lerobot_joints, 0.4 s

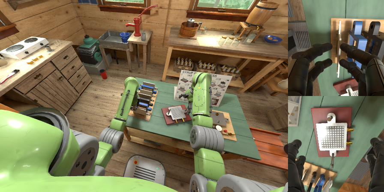R joints 0 1 76 27 132 131 -73, 562 -196 199, 0 0 -100, -91 -42 0, 126, tips 18 -74 147, 18 74 147, -18 74 147, -18 -74 147. L joints -2 -19 66 64 58 -145 -124, 472 186 159, 0 0 -100, 100 -5 0, 14, tips 18 15 146, 18 -15 146, -18 -15 146, -18 15 146. Torso joints 794. Base. Camera 105 18 832, 58 14 -80, 24 -97 0
{"right_j1.pos": -0.2, "right_j2.pos": 1.1, "right_j3.pos": 76.5, "right_j4.pos": 26.7, "right_j5.pos": 132.0, "right_j6.pos": 131.4, "right_j7.pos": -72.5, "right_grip.pos": 100, "right_thumb_x.pos": 18.4, "right_thumb_y.pos": -73.9, "right_thumb_z.pos": 146.7, "right_index_x.pos": 18.4, "right_index_y.pos": 73.7, "right_index_z.pos": 146.7, "right_middle_x.pos": -18.4, "right_middle_y.pos": 73.7, "right_middle_z.pos": 146.7, "right_ring_x.pos": -18.4, "right_ring_y.pos": -73.7, "right_ring_z.pos": 146.7, "left_j1.pos": -1.7, "left_j2.pos": -19.0, "left_j3.pos": 66.4, "left_j4.pos": 63.8, "left_j5.pos": 57.6, "left_j6.pos": -144.8, "left_j7.pos": -123.8, "left_grip.pos": 11, "left_thumb_x.pos": 18.4, "left_thumb_y.pos": 14.8, "left_thumb_z.pos": 146.3, "left_index_x.pos": 18.4, "left_index_y.pos": -14.8, "left_index_z.pos": 146.2, "left_middle_x.pos": -18.4, "left_middle_y.pos": -14.9, "left_middle_z.pos": 146.5, "left_ring_x.pos": -18.4, "left_ring_y.pos": 14.9, "left_ring_z.pos": 146.5, "t1.pos": 794.4, "forward.pos": 0.0, "left.pos": 0.0, "turn_left.pos": 0.0}

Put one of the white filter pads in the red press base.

{"right_j1.pos": -0.2, "right_j2.pos": 0.9, "right_j3.pos": 76.7, "right_j4.pos": 26.8, "right_j5.pos": 132.0, "right_j6.pos": 131.5, "right_j7.pos": -72.6, "right_grip.pos": 100, "right_thumb_x.pos": 18.4, "right_thumb_y.pos": -73.8, "right_thumb_z.pos": 146.7, "right_index_x.pos": 18.4, "right_index_y.pos": 73.6, "right_index_z.pos": 146.7, "right_middle_x.pos": -18.4, "right_middle_y.pos": 73.6, "right_middle_z.pos": 146.7, "right_ring_x.pos": -18.4, "right_ring_y.pos": -73.6, "right_ring_z.pos": 146.7, "left_j1.pos": -2.2, "left_j2.pos": -17.4, "left_j3.pos": 64.4, "left_j4.pos": 63.5, "left_j5.pos": 56.3, "left_j6.pos": -143.0, "left_j7.pos": -124.9, "left_grip.pos": 11, "left_thumb_x.pos": 18.4, "left_thumb_y.pos": 14.7, "left_thumb_z.pos": 146.2, "left_index_x.pos": 18.4, "left_index_y.pos": -15.1, "left_index_z.pos": 146.3, "left_middle_x.pos": -18.4, "left_middle_y.pos": -15.1, "left_middle_z.pos": 146.2, "left_ring_x.pos": -18.4, "left_ring_y.pos": 15.1, "left_ring_z.pos": 146.2, "t1.pos": 794.4, "forward.pos": 0.1, "left.pos": 0.0, "turn_left.pos": 0.0}
